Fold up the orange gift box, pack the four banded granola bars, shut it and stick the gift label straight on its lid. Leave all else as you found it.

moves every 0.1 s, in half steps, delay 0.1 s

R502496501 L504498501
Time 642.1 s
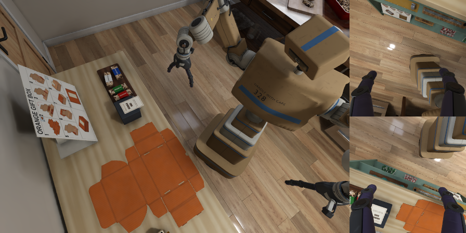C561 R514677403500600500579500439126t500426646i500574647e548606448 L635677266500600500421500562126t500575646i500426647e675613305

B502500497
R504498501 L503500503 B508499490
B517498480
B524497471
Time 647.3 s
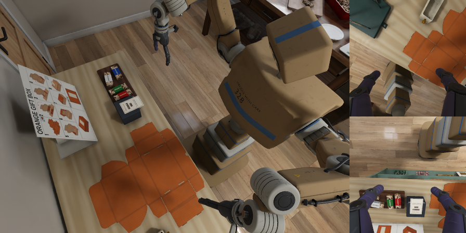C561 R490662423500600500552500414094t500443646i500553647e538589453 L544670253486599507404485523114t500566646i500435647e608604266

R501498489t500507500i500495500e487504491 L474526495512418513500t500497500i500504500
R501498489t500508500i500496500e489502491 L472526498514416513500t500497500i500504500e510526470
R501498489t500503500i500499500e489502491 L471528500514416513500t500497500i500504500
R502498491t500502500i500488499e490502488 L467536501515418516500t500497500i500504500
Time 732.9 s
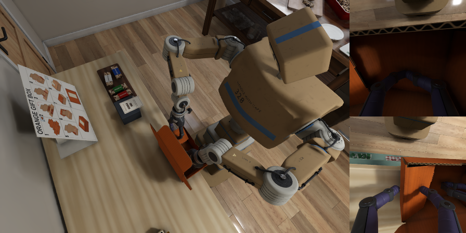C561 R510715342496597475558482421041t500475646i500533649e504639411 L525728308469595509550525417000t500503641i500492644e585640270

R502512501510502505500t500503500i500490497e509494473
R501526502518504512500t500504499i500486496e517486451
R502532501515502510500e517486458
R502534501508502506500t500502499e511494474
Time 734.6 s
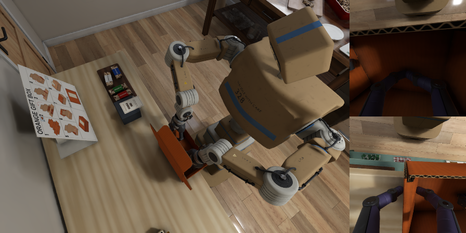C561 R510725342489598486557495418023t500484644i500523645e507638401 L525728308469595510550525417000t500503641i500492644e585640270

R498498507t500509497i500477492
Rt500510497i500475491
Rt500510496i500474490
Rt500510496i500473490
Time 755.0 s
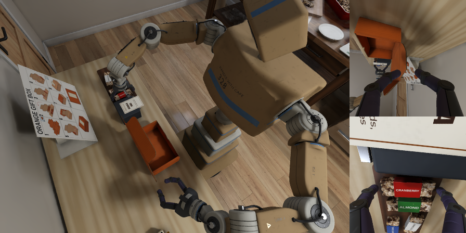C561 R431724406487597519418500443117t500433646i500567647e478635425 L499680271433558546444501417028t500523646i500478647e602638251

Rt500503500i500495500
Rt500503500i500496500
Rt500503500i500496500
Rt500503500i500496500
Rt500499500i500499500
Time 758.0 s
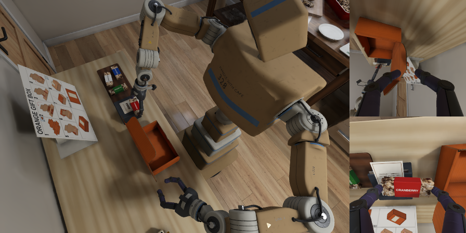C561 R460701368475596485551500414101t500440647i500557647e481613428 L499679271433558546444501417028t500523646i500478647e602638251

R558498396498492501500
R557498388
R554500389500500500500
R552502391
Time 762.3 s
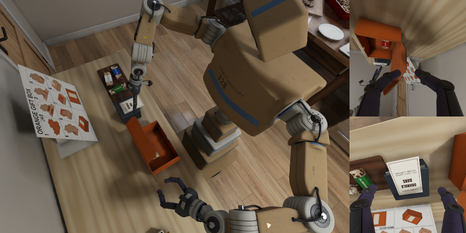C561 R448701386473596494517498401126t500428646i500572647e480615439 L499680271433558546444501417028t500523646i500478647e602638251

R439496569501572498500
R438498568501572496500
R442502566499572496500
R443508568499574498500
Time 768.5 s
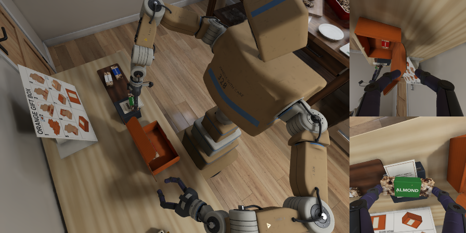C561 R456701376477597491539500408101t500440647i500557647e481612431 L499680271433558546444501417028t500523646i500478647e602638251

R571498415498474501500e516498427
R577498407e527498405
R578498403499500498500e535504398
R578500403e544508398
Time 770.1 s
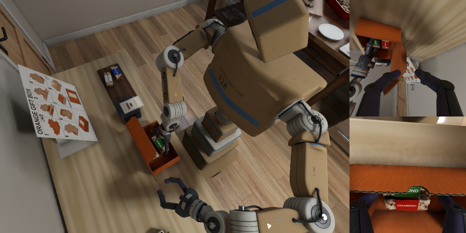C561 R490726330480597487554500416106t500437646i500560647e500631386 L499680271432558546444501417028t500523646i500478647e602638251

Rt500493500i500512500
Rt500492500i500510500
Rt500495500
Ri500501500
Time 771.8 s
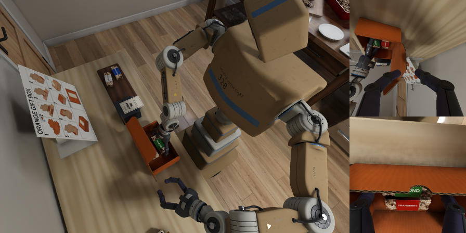C561 R490724330480597487554500416126t500429646i500571647e500629387 L499680271433558546444501417028t500523646i500478647e602638251

R497392520
R487392535
R466416557t500499500i500501500
R444456580
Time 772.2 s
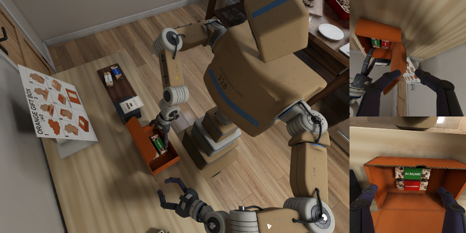C561 R486703337479597486554500416126t500428646i500571647e495614397 L499679271432557546444501417028t500523646i500478647e602638251

R430484597
R425494602e453490590
R427496602e461494590
R427496602e468500590
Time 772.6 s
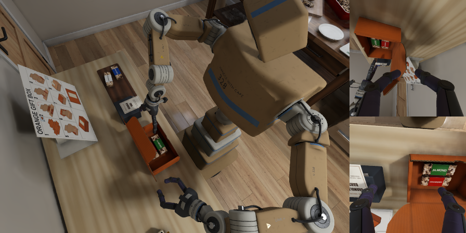C561 R471701358480597486554499416126t500427646i500572647e485612417 L499679271433558546444501417028t500523646i500478647e602638251

R425496601e476502590
R423496601501502502500e483504586
R422496597499504504500e490504580
R419498596499508504500
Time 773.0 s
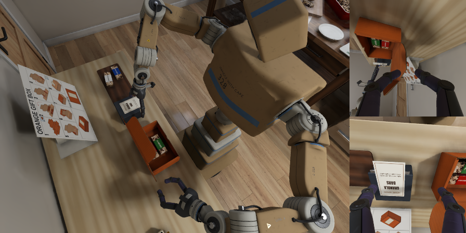C561 R454701379479597486553500415126t500427646i500572647e481612437 L499679271433558546444501417028t500523646i500478647e602638251

R419498594497510505500
R418496590498508507500
R418496590498508507500e499526554
R419496590498510507500
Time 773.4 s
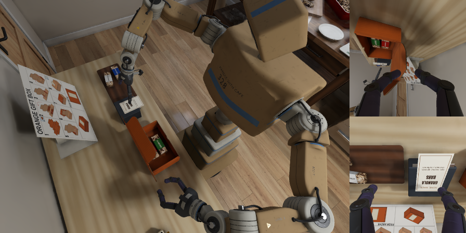C561 R436701399474596486548500412126t500427646i500572647e481616453 L499679271433558546444501417028t500523646i500478647e602638251

R420496591498510507500
R418496592498510507500e499526527
R421502589498510507500
R424512590498510507500
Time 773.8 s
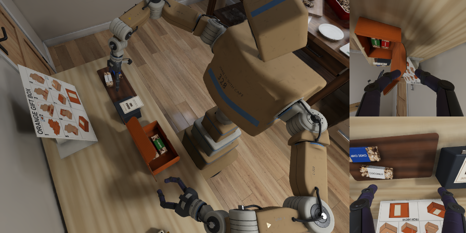C561 R417701419470594486541499409126t500427646i500572647e481621461 L499679271433558546444501417028t500523646i500478647e602638251

R431524586500508506500
R441538584500508506500
R459534562500506506500
R483516528499504504500
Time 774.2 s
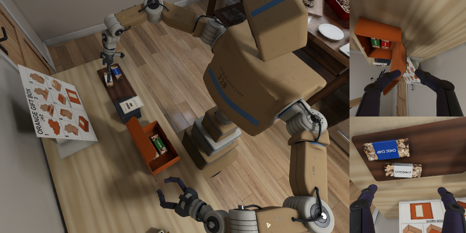C561 R404708436466593486536500407126t500427646i500572647e480628461 L498680271433558546444501417028t500523646i500478647e602638251

hold
R503496497
hold
hold
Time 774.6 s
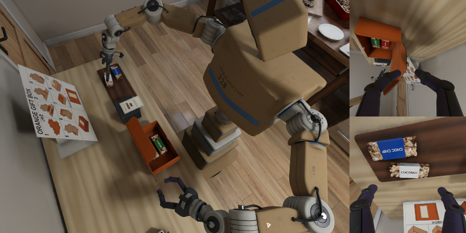C561 R404709436465593486535500406126t500427646i500572647e480628461 L498679271433558546444501417028t500523646i500478647e602638251

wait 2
R507496496
hold
R506496498
hold
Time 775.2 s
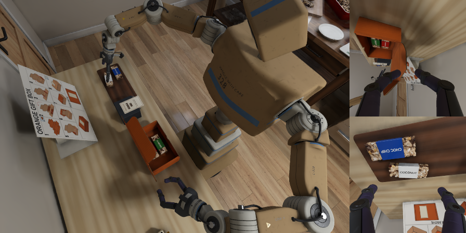C561 R404709436465593487535500406126t500427646i500572647e480628461 L498679271433558546444501417028t500523646i500478647e602638251

hold
R506524498
R508550500
R506554500
R504542501
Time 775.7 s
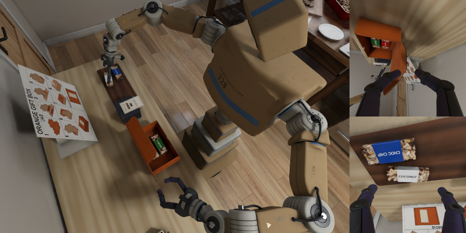C561 R405716436465593487535500406126t500427646i500572647e479633461 L498680271433558546444501417028t500523646i500478647e602638251

R504534501
R504530499
R504516499
R504504501
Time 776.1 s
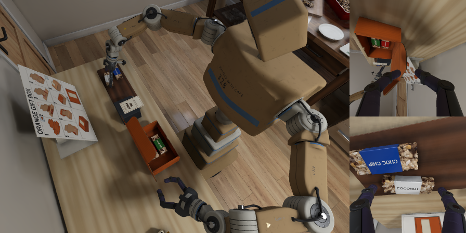C561 R405724436465593487535500406126t500427646i500572647e479637459 L498679271433558546444501417028t500523646i500478647e602638251

hold
Rt500505500i500495500
hold
Rt500504500i500496500
Rt500503500i500496500
Ri500496500
Rt500502500i500496500
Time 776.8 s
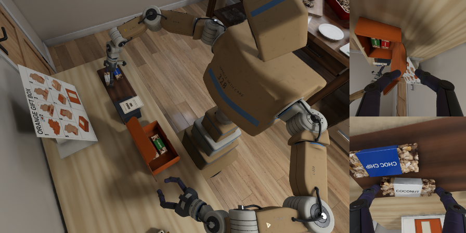C561 R405725436465593486535500406112t500435647i500563647e479637460 L498679271433558546444501417028t500523646i500478647e602638251

Rt500503500i500496500
Ri500496500
Rt500503499i500496499
Rt500501500i500498500
Rt500504501i500493501
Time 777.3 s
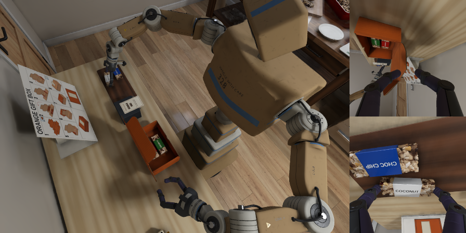C561 R405725436465593486535500406107t500437646i500561646e479637460 L498679271433558546444501417028t500523646i500478647e602638251

Rt500508502i500487502
Rt500509502i500487502
Rt500511501i500485501
hold
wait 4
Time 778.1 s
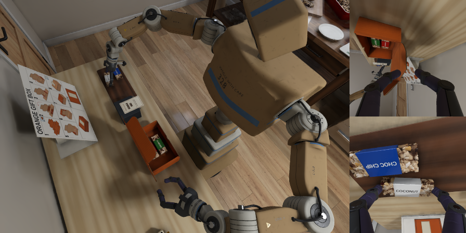C561 R405725436465593486535500406101t500440647i500557647e479637460 L498679271433558546444501417028t500523646i500478647e602638251

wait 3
R506446498
R510398491
R528386473500498500500
R546402451500496500500
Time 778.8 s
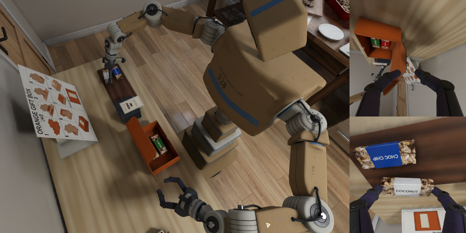C561 R406711434465593486535500406101t500440647i500557647e481628464 L498679272433558546444501417028t500523646i500478647e602638251

R567440429502494499500
R582472408502490499500
R590490401499490498500
R592494399498490499500e492490471
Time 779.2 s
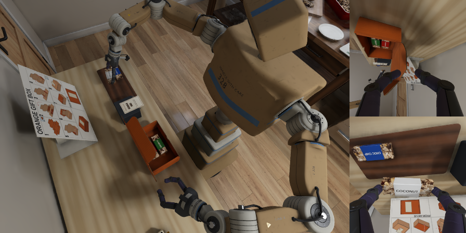C561 R420701418465592485541501409101t500440647i500557647e482624465 L499680271433558546444501417028t500523646i500478647e602638251

R590496401499490498500e490484459
R591498403499490498500e487488448
R589498404500490500500e486492437
R590498401499490498500e488486422
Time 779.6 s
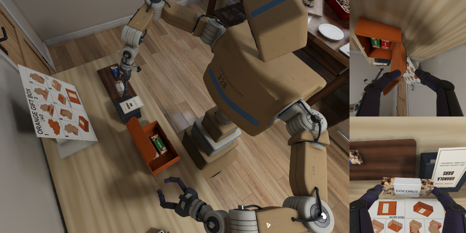C561 R439701396466593483547500412101t500440647i500557647e480621455 L499679271433558546444501417028t500523646i500478647e602638251

R588498400499490498500
R585496399499490498500
R579498396499492498500
R573498390
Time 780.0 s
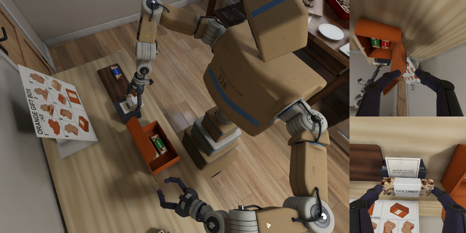C561 R457701374468593481553500415101t500440647i500557647e479618435 L499680271433558546444501417028t500523646i500478647e602638251

R564498388
R562498382498498501500e537502373
R558498382e548502378
R556500382e560508381
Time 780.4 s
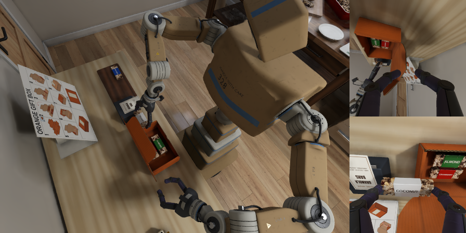C561 R470701349468593480554500416101t500440647i500557647e486618409 L499680271433558546444501417028t500523646i500478647e602638251

R552514390
R545532402
R524562437498500501500
R508586469
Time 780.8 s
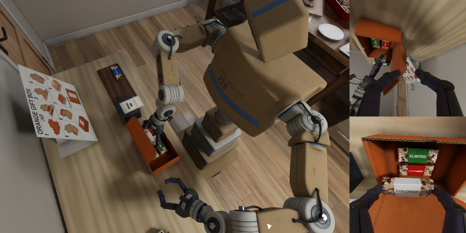C561 R480707325469593480554500416101t500440647i500557647e499626389 L499680271432558546444501417028t500523646i500478647e602638251

R498572494
R497546505t500506501i500490501
R498522507t500502500i500497500
R499504504t500499500i500501500
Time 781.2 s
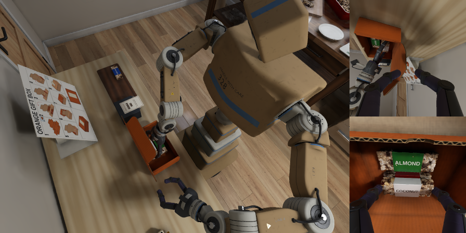C561 R480721323469593480554500416101t500440647i500557647e500634387 L499680271433558546444501417028t500523646i500478647e602638251

Rt500497500i500503500
Rt500495500i500505500
Rt500489500i500512500
Rt500493500i500510500
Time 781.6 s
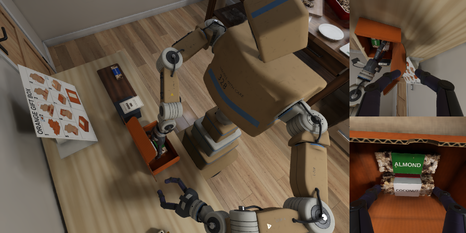C561 R480721323468593480554500416111t500434646i500562647e500634387 L499680271432558546444501417028t500523646i500478647e602638251

hold
Ri500501500
hold
hold
hold
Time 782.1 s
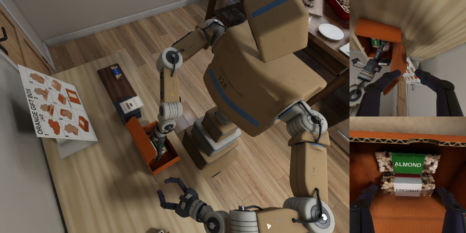C561 R480721323468593480554500416126t500429646i500571647e500634387 L499680271433558546444501417028t500523646i500478647e602638251

hold
hold
R500498506
hold
R500498506
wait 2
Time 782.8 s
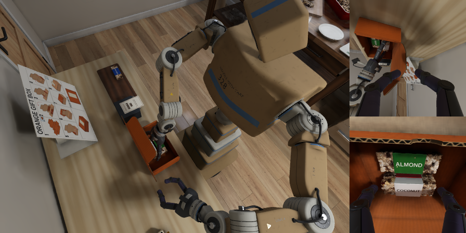C561 R480721324468593480554500416126t500429646i500571647e499634387 L499680271433558546444501417028t500523646i500478647e602638251

R503444510
R500396523t500499500i500501500e488426522
R485398556e465426552
R468432590e446450580
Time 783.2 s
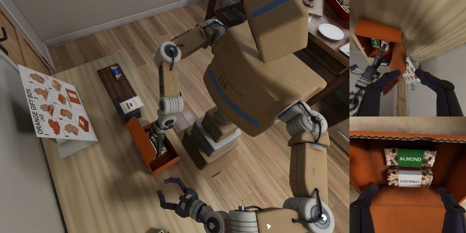C561 R479708327468592479554500416126t500428646i500572647e495622394 L499680271433557546444501417028t500523646i500478647e602638251

R453464613e439472599
R446486624e442486610
R443494627
R446496626
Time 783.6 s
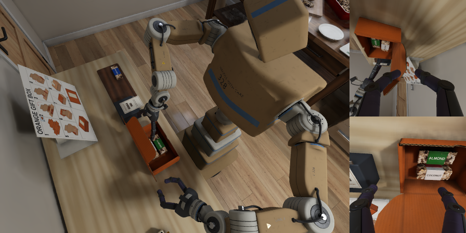C561 R469701350468592479554499416126t500428646i500572647e482618418 L499680271433558546444501417028t500523646i500478647e602638251

R444496626
R443496622
R440496623502502499500e496504618
R438496619502506499500e505506607
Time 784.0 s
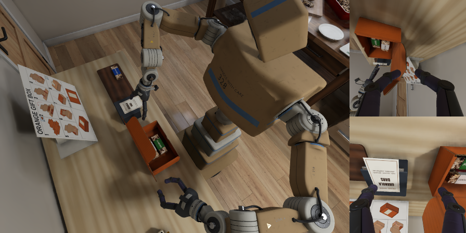C561 R457701377468593479554500416126t500428646i500572647e479619445 L499680271433558546444501417028t500523646i500478647e602638251

R436496618500506500500e513514604
R435498621500506500500e520516598
R435496616
R434496619502506501500
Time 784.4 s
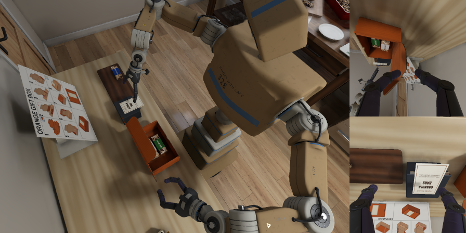C561 R443701402468593480551499414126t500428646i500572647e483622467 L499679271433558546444501417028t500523646i500478647e602638251

R434496619502506501500
R437498616501506502500
R439504613501506502500
R438514611e509512518
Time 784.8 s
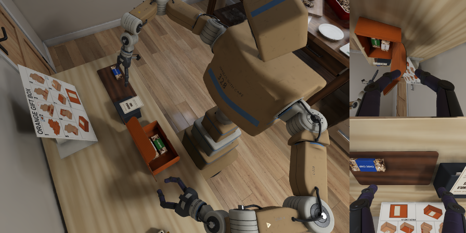C561 R428701428467593481547499412126t500428646i500572647e489627480 L499679271433558546444501417028t500523646i500478647e602638251

R440530602502504501500e501510504
R448540586501506502500
R469528551
R492508515
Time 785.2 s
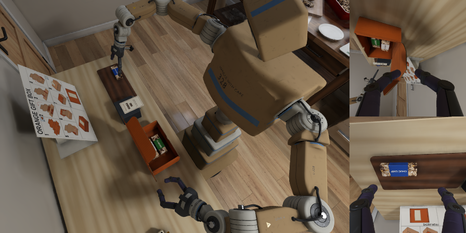C561 R416709449467593483544499410126t500428646i500572647e489629480 L498680272433558546444501417028t500523646i500478647e602638251

hold
hold
hold
hold
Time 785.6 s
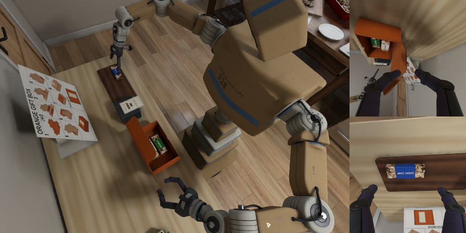C561 R415709449466593483544500410126t500428646i500572647e489630480 L498679271433558546444501417028t500523646i500478647e602638251

R503496497
R507496494
R507496494
hold
hold
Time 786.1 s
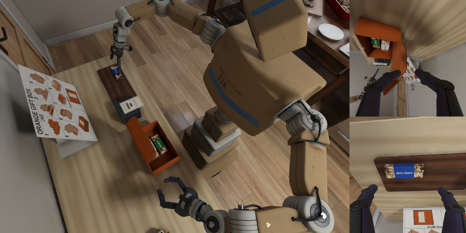C561 R416709448466593483544500410126t500428646i500572647e489630480 L498679272433558546444501417028t500523646i500478647e602638251

R500522506500494500500
R496548514500488500500
R498552513500490500500
R500542508501494502500
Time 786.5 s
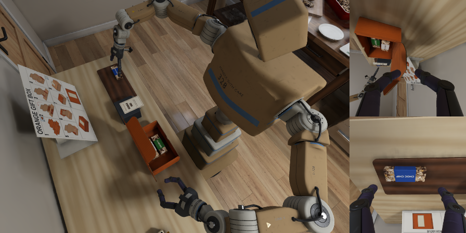C561 R415716450468593481549499413126t500428646i500572647e488633479 L498679271433558546444501417028t500523646i500478647e602638251

R503534503501498502500
R504530501
R504518499
hold
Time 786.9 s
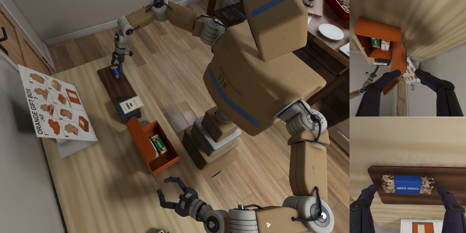C561 R415724451468593481550500414126t500428646i500572647e487636478 L498679271433558546444501417028t500523646i500478647e602638251

hold
Rt500505500i500495500
hold
Rt500504500i500495500
Rt500503500i500496500
Ri500496500
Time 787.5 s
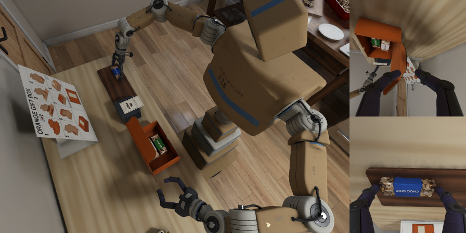C561 R415725451467593481550500414114t500434646i500565647e487636478 L498679271433558546444501417028t500523646i500478647e602638251

Rt500502500i500496500
Rt500503500i500496500
Ri500496500
Rt500503500i500496500
Rt500501501i500496501
Rt500505501i500491501
Rt500509502i500486502
hold
Rt500510501i500486501
